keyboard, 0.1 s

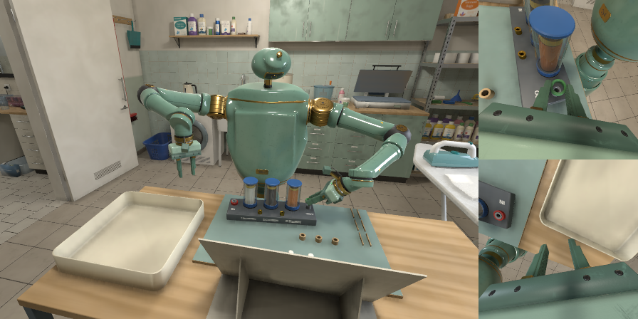R -204 432 865, -1 100 -2, -89 -1 -45, 39. L 284 534 833, -64 67 38, 52 1 85, 28. Base. Camera 1479, 0 40 92, 100 0 0

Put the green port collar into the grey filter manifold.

L> f6 x5
